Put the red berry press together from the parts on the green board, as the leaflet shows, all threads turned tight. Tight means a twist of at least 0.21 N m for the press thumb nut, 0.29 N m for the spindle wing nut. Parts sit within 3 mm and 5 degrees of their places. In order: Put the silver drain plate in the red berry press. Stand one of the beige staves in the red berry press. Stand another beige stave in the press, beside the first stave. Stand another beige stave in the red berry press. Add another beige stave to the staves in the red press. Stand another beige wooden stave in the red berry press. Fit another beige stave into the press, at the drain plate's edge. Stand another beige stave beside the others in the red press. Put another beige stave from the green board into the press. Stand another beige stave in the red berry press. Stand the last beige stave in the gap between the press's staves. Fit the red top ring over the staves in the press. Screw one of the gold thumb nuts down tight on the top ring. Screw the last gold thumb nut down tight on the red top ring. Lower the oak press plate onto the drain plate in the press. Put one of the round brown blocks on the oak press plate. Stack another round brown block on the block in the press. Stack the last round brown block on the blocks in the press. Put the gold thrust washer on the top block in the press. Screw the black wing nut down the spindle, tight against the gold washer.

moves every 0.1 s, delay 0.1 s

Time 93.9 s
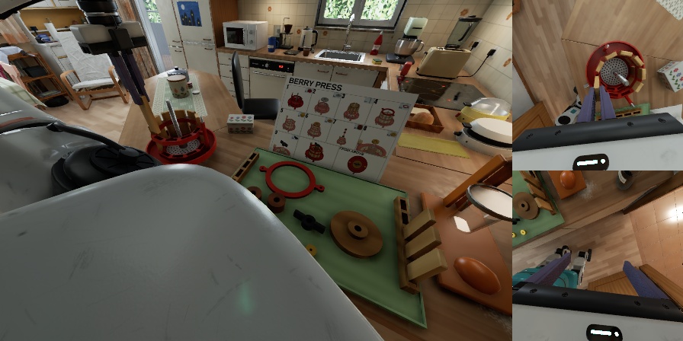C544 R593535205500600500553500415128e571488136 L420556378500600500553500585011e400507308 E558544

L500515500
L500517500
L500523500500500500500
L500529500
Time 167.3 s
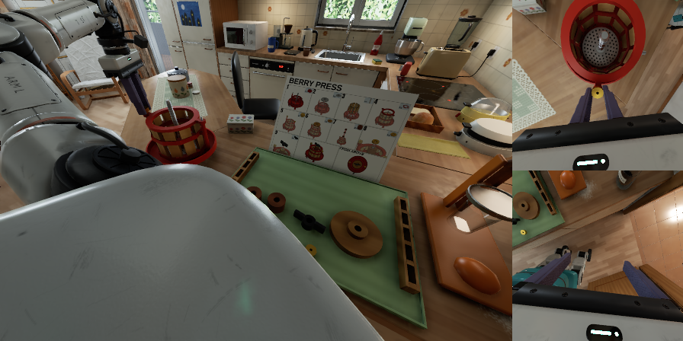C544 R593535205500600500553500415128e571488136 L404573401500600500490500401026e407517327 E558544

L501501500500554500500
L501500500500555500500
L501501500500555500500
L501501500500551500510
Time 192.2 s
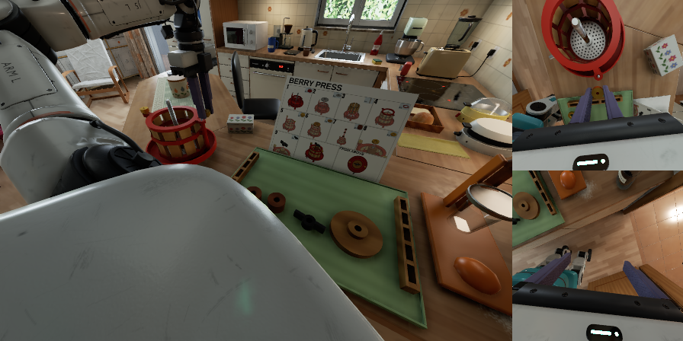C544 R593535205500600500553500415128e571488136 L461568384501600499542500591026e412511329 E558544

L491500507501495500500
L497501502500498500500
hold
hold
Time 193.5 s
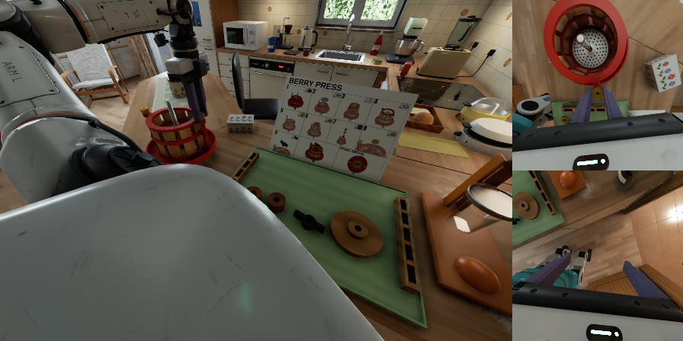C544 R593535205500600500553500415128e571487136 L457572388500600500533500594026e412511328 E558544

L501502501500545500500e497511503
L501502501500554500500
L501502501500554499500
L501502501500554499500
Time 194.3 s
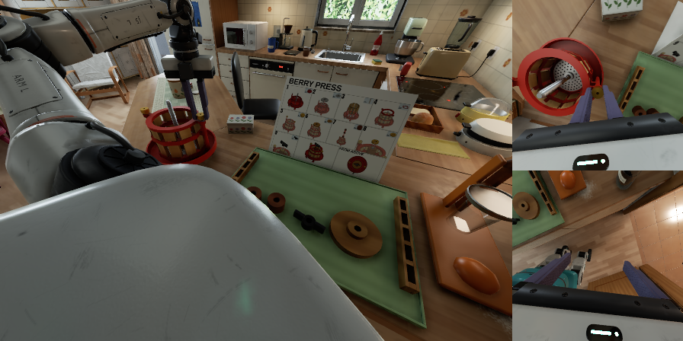C544 R593536205500600500553500415128e571488136 L457573388500600500599500490026e410518330 E558544

L501502501500555500500
L501502501500555499500
L501502501500554499500
L501502501500554500500e500508503
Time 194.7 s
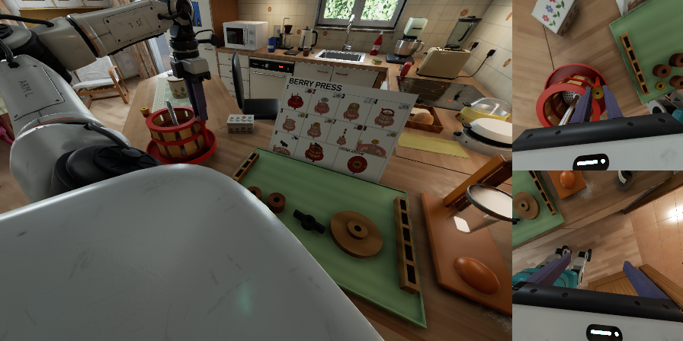C544 R593536205500600500553500415128e571488136 L457573388500600500561500421026e410520331 E558544

L501502501500555500500
L501502501500555499500
L501501501500554500500
L501501501500554500500
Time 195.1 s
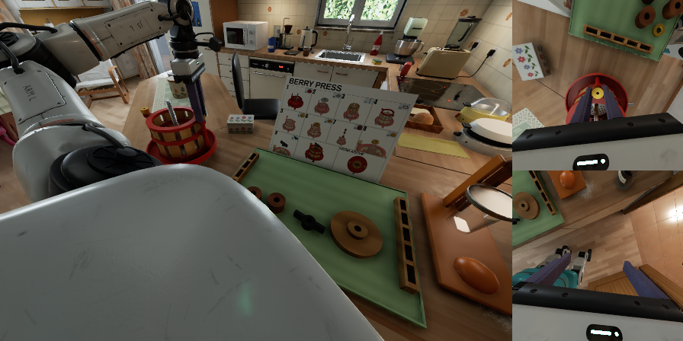C544 R593536205500600500553500415128e571488136 L457573388500600500484500401026e410522332 E558544

L501501501500555499500
L501501501500555500500e500498499
L501501501500555500500
L501501501500554499500
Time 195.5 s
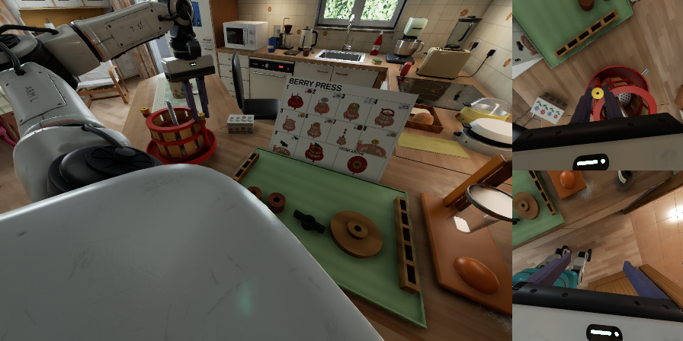C544 R593535205500600500553500415128e571488136 L457573388500600500418500443026e410522332 E558544

L501501501500554499500
L501501501500555500500
L501501501500551499510
L501501501500532499508
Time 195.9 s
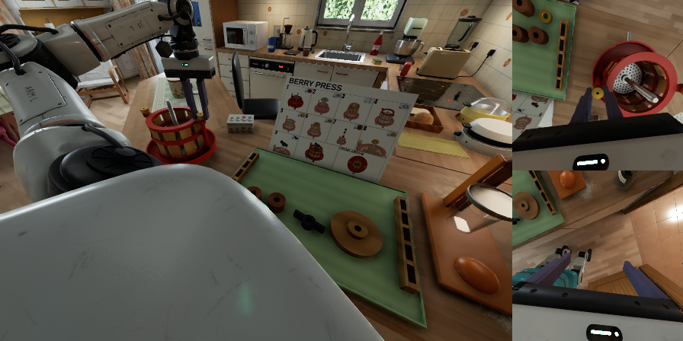C544 R593535205500600500553500415128e571488136 L457573388500600500402500521026e410523332 E558544

hold
hold
hold
hold
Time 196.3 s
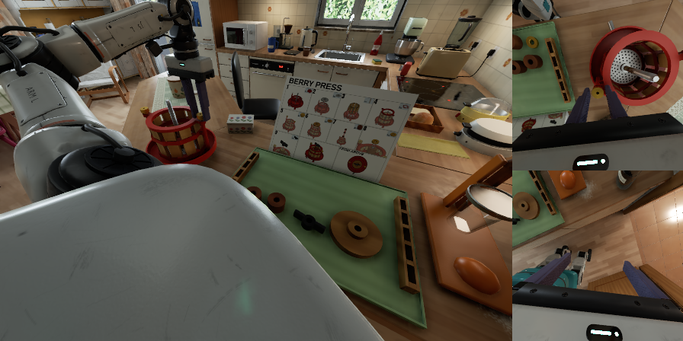C544 R593535205500600500553500415128e571488136 L457573388500600500412501547036e410523332 E558544

L500500499
hold
hold
hold
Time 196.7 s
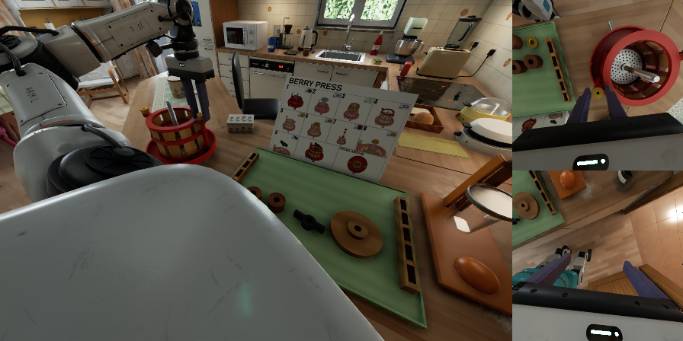C544 R593535205500600500553500415128e571488136 L457573388501600500412501547034e410523332 E558544

L500500500500478500500
L500500500500455500500e500499500
L500500500500446500500
L500500500500446500500
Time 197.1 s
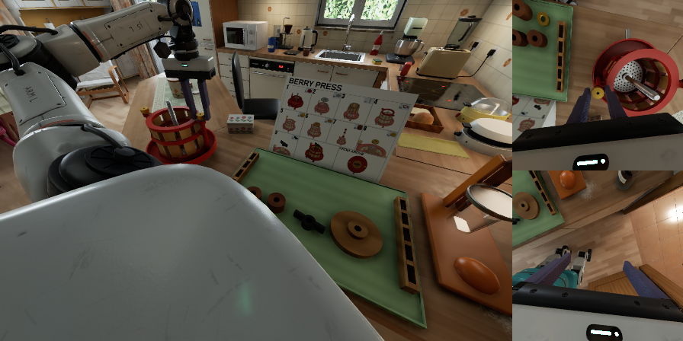C544 R593535205500600500553500415128e571488136 L457573388501600500400501506034e410523332 E558544

L500500500500446500500
L501500500500446500500
L500500500499445500500e501498500
L500500500500445500500
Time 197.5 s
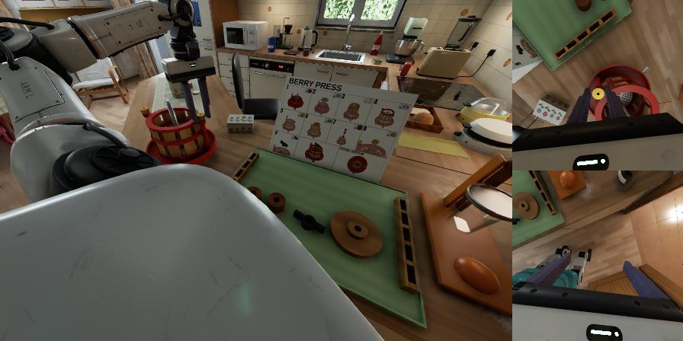C544 R593536205500600500553500415128e571488136 L457573388500600500428500431034e410520331 E558544

L500500500500446500500
L500499500500446500500
L500500501500445499500
L500500500500446500500e500497499
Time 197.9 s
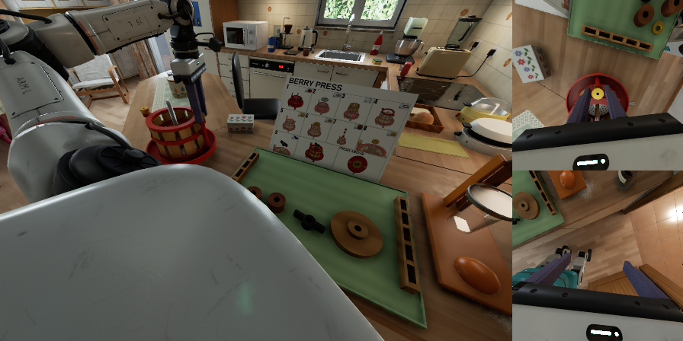C544 R593535205500600500553500415128e571487136 L457573388500600500502500400034e410518330 E558544

L500500500500446500500
L500500500500446500500
L500500500500445500500
L500500500500445500500
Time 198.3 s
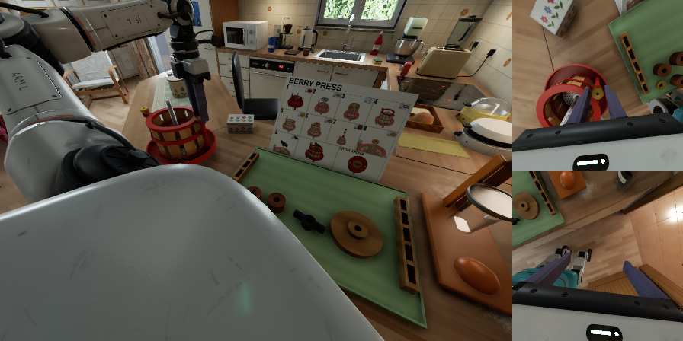C544 R593535205500600500553500415128e571487136 L457573388500600500575500433034e411516330 E558544

L500500500500446500500
L500500500500446500500e501493498
L500500500500446500500
L500500500500446500500
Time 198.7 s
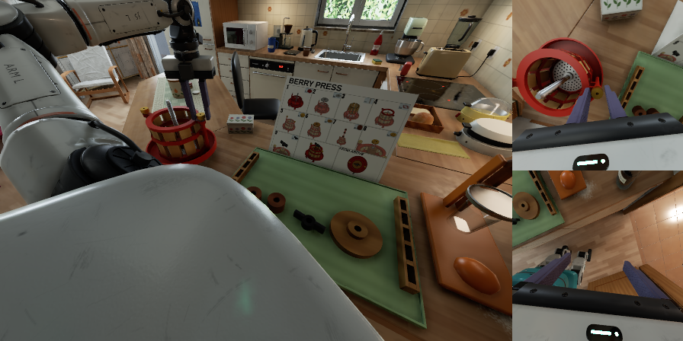C544 R593536205500600500553500415128e571488136 L457573388500600500600500509034e411512329 E558544

L500499500500446500500
L500500500500446500500
L500500500500445500500e503491497
L500500500500445500500
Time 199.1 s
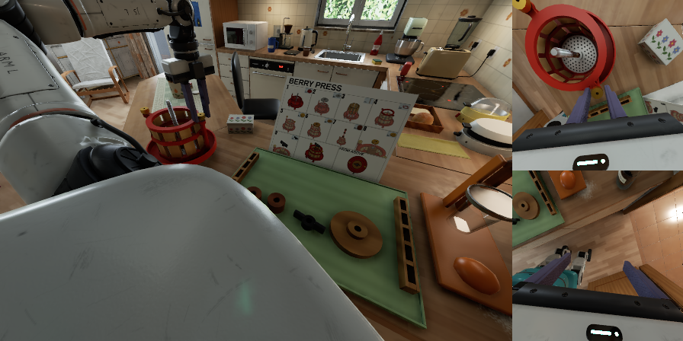C544 R593536205500600500553500415128e571488136 L457573388500600500561500579034e413507327 E558544

L500500500500446500500
L500500500500446500500
L500500500500446500500
L500500500500449500500
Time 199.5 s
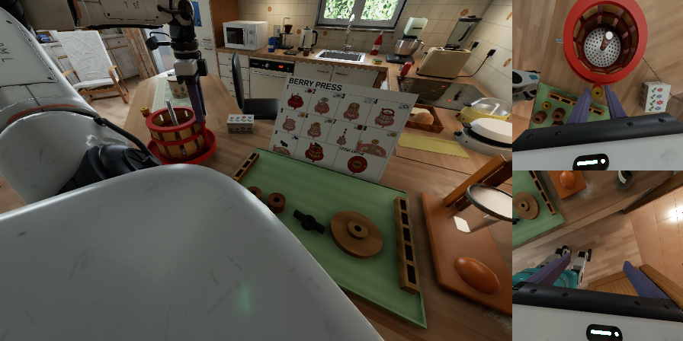C544 R593535205500600500553500415128e571488136 L457573388500600500483500599034e415502326 E558544

L500500500500468500500
L500500500
L500500500500499499500
L500500500500500499481
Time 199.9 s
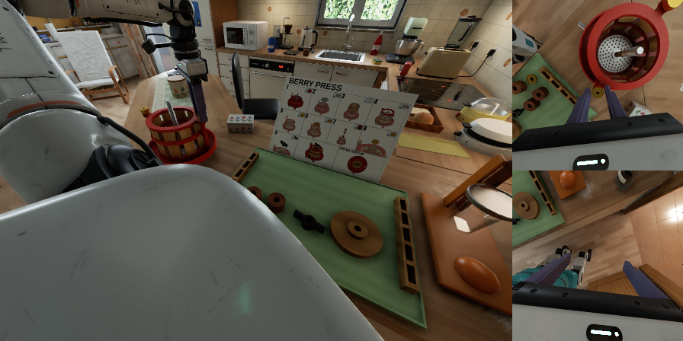C544 R593535205500600500553500415128e571488136 L457573388500600500447500585034e417497324 E558544

hold
hold
hold
L500500500500504500500
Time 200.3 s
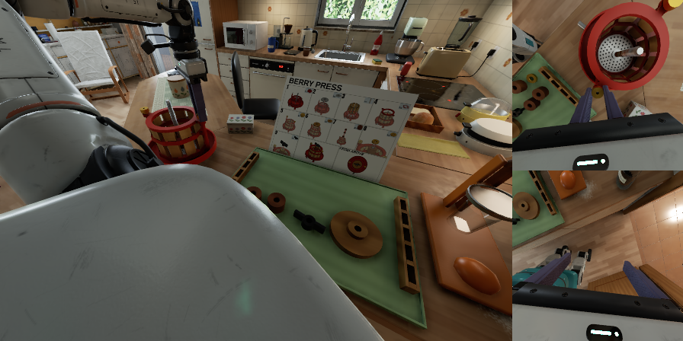C544 R593535205500600500553500415128e571488136 L457573388501600500447500585026e417498324 E558544

L500500500500523500500e495510503
L500500500500544500500
L500500500500553500500
L500500500500554500500
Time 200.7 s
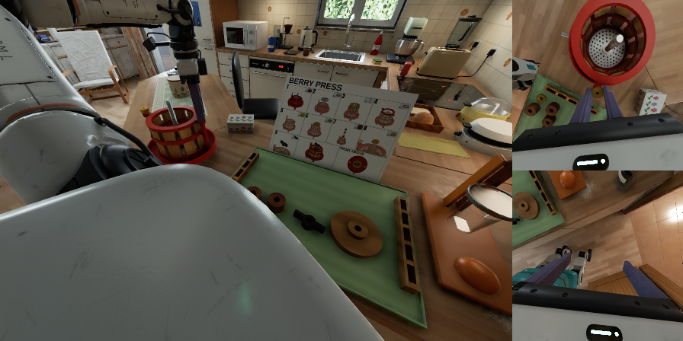C544 R593535205500600500553500415128e571488136 L457573388501600500489500599026e415501325 E558544

L500500501500554500500
L500500501501554500500
L500500501501554500500e495514504
L500500501501554500500
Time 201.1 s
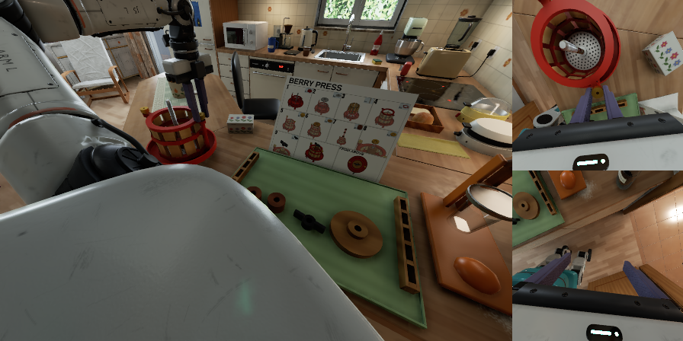C544 R593535205500600500553500415128e571488136 L457573388500600500565500576026e413506327 E558544

L500500501501555499500
L500500502500555500500
L501500502501554500500
L501500502501554499500
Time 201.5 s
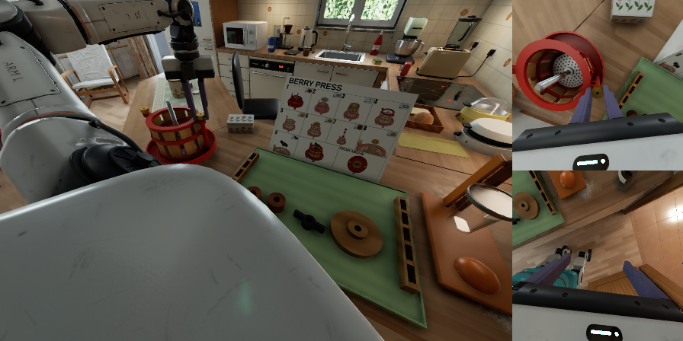C544 R593535205500600500553500415128e571488136 L457573388500600499600500504026e412511329 E558544

L501500502501555499500
L501500502501555499500e498511503
L502500502500554499500
L502500501500554499500
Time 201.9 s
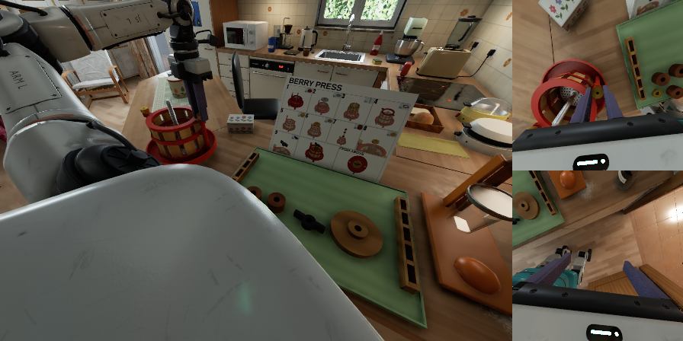C544 R593535205500600500553500415128e571487136 L456573388500600500571500429026e411515330 E558544

L502500501500554499500
L502500501500555499500
L502500501500555499500
L502500501500554499500
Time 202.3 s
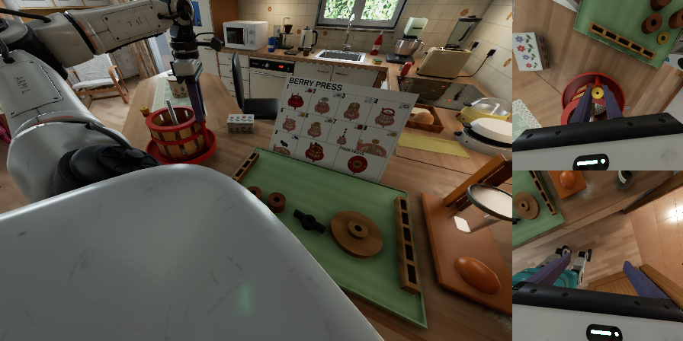C544 R593535205500600500553500415128e571487136 L456573388500600500497500400026e410518330 E558544

L502500500500554499500e499507502
L502500500500555499500
L502500500499555499500
L502500500499555499500
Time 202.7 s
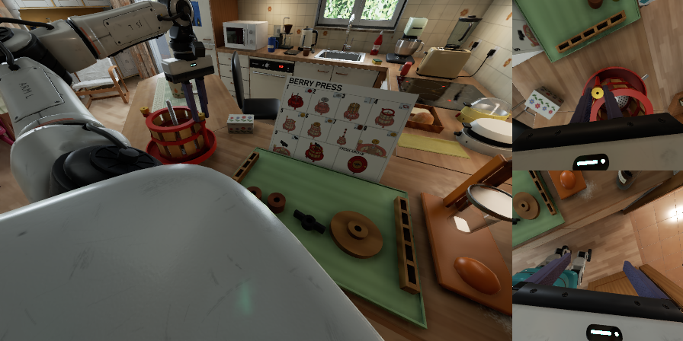C544 R593535205500600500553500415128e571488136 L456573388500600500424500434026e410521331 E558544

L502500500500554499500
L502500500500554500500e500507502
L501500500500555500500
L501500500500551499510
